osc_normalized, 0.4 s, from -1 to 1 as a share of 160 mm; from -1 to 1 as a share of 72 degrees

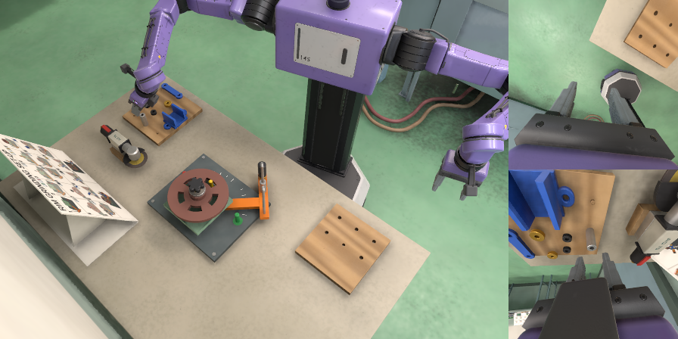R 420 -539 926, -1 -47 -88, 100 -2 0, 34. L 401 451 1022, 0 0 -100, 1 -100 0, 59. Base. Camera 1121 276 1965, -50 -28 -82, -43 90 -4

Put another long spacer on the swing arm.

[0.000, -0.002, -0.036, 0.000, 0.000, 0.000, 0.27, 0.000, 0.000, 0.000, 0.000, 0.000, 0.000, -0.26, 0.000, 0.000, 0.000]
